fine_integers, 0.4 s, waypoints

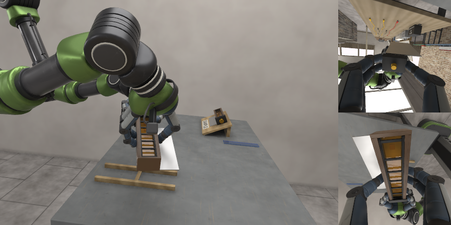R 696 -249 211, -14 48 -87, -96 -26 1, 38, tips 0 -26 144, 12 29 146, -12 29 146. L 673 -165 228, 21 -95 -23, 97 22 -2, 44, tips 0 30 145, 12 -31 146, -12 -32 147. Base. Camera 779 -742 408, -8 96 -27, 99 10 7
69602,-24924,21065,-22029,16882,5982,3753,0,-2570,14443,1152,2899,14612,-1152,2888,14632,67316,-16477,22809,11856,15045,-9540,4437,0,2994,14453,1151,-3143,14649,-1152,-3164,14661,0,0,0

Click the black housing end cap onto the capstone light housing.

69648,-25106,21193,-22026,16893,5941,2279,0,285,13175,1151,481,13850,-1151,531,13902,67368,-16738,22765,11881,15008,-9596,2974,0,1442,13952,1151,-1796,14350,-1151,-1816,14361,1,0,-2
